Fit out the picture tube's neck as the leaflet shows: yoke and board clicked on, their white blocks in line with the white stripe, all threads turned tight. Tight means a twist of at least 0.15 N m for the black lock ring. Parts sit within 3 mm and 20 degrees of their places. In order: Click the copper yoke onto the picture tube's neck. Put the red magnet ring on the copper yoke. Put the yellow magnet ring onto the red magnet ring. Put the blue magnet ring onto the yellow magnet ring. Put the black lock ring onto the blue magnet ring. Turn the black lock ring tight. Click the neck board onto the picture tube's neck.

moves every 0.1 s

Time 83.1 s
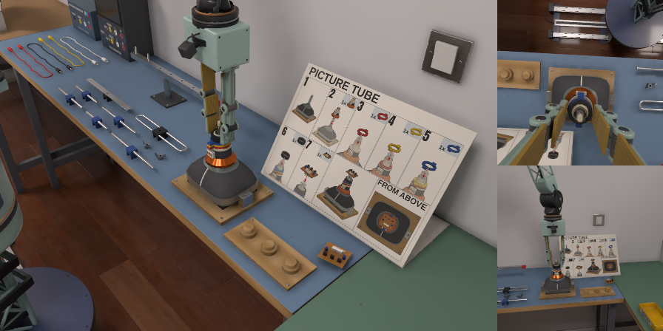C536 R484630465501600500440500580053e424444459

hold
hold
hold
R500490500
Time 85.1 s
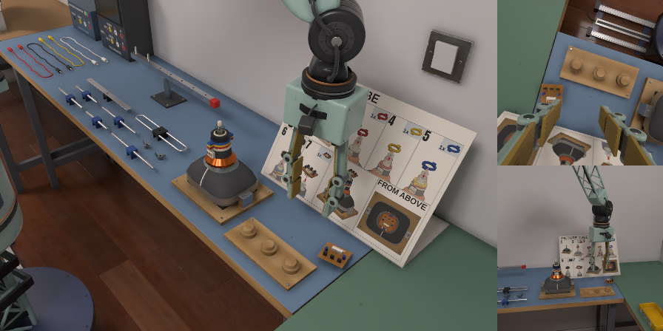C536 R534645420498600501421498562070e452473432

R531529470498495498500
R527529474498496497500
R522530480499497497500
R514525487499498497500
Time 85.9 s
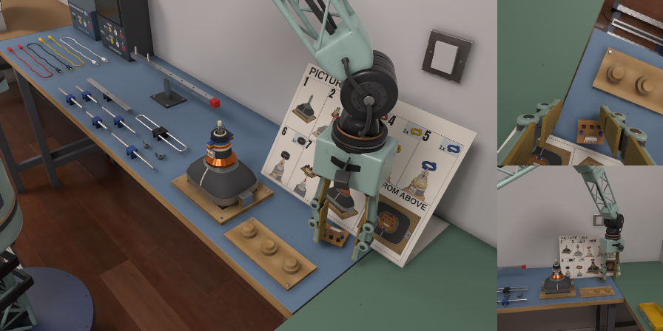C536 R546660409500600500417500556070e464492424

hold
hold
R501501508500499500500
R502501517500497500500
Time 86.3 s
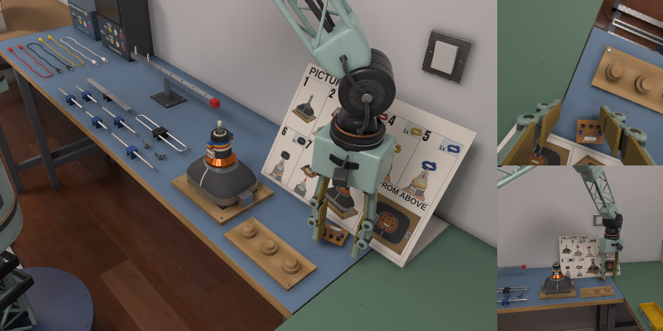C536 R546660411500600500417500556070e464491425

R502501527500495500500
R502500532500495500500
R502500527500496500500
R501501517500497500500
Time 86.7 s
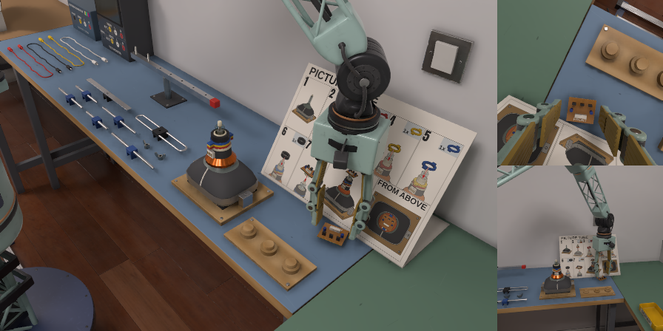C536 R546660423500600499413501550070e465491432

R500501507
hold
hold
hold
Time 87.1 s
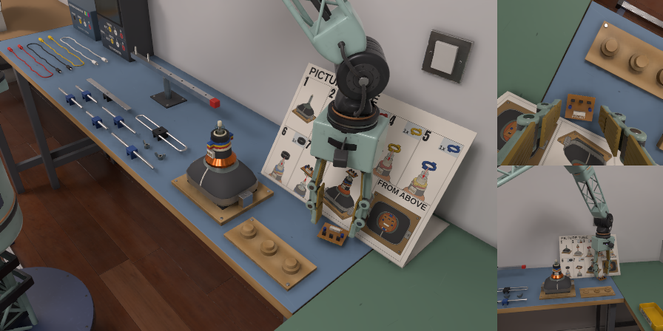C536 R546661424500600500413500549070e465491433

R500507500
R501515500
R501518500
R500513500
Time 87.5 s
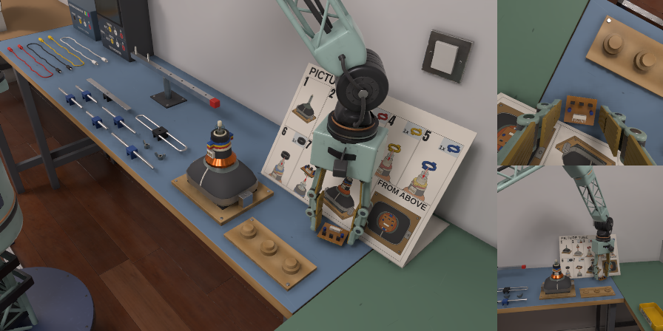C536 R547666424500600500413500549070e467494433

R500507500
R500503500
hold
R500499500500500500475
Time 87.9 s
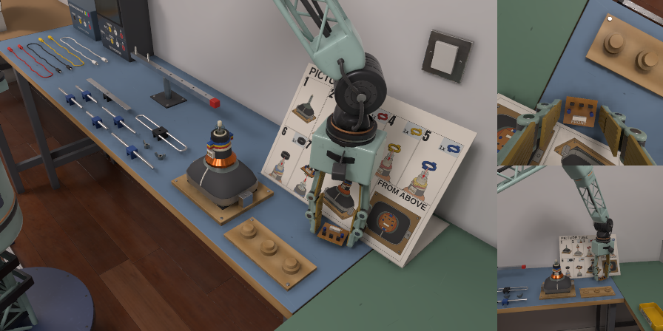C536 R547667424500600500413500549070e468495433

hold
hold
hold
hold
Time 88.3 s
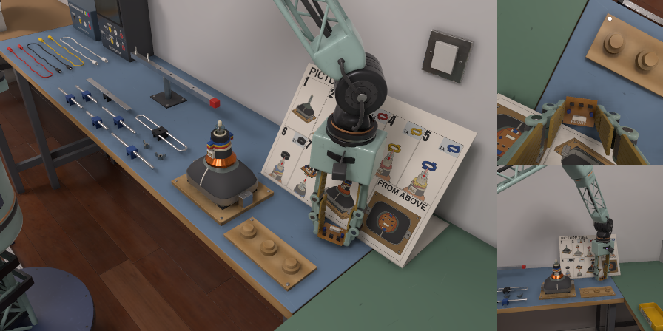C536 R547667424500600500413500549054e468495433

hold
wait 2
R500493500500499500500
R499485501500496500500
R494480504500488500500
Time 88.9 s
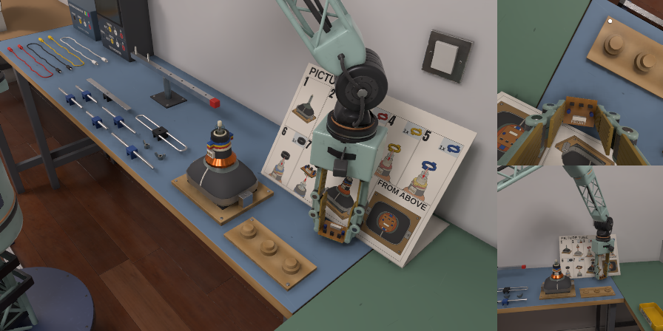C536 R547664424500600500412500547054e466493433

R488479508500478500500
R481475513500470501500
R475473516500465501500
R472473518500464502500
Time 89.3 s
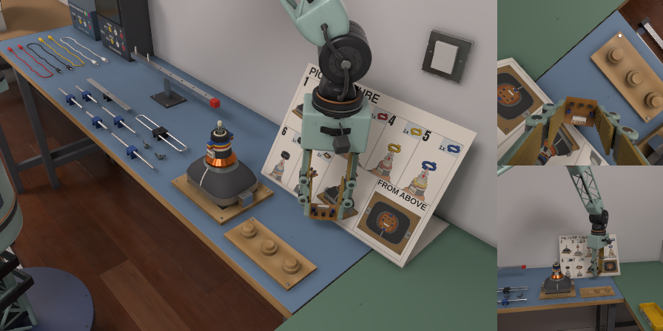C536 R539654429502600500400502506054e459481437

R470473519500464502500
R471473519500463502500
R471473519500463502500
R471473519500463503500
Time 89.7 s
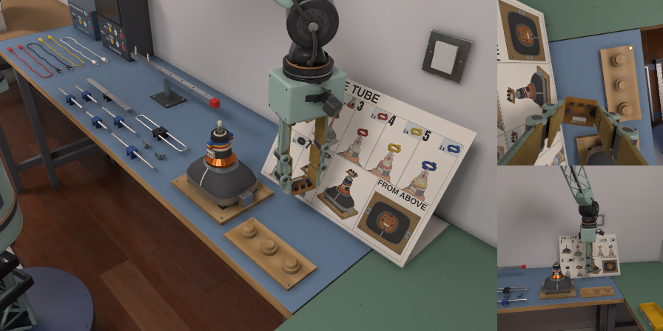C536 R526642438502600499413502451054e448467442

R471473519500463502500
R472474519500463502500
R472473518500464502500
R472473519500464503500
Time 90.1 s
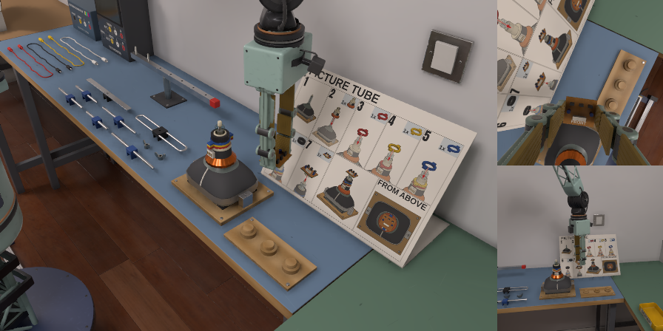C536 R513630446502600499453500412054e436455448

R471473519500463503500
R471474519500463502500
R471475519501463502500
R470477520501463502500
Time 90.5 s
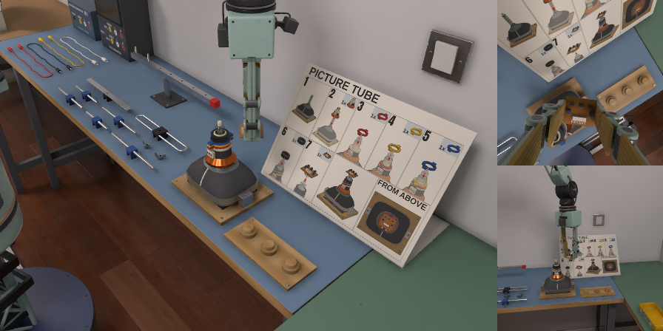C536 R500619454502600499508499400054e423444452

R470482520500464502500
R470490520500466502500
R472497518500470502500
R480503513501478502500
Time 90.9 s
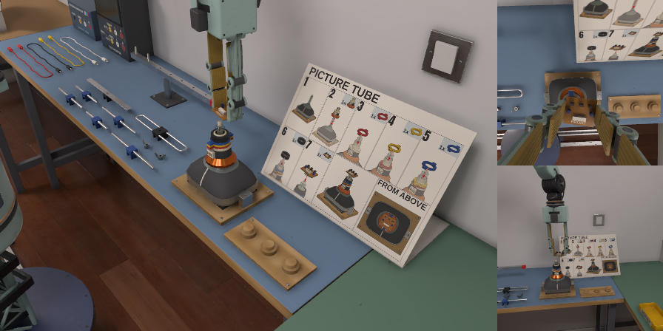C536 R487614463502600499557498418054e412437457

R489506507501487502500
R497505502501494502500
R500502501
hold
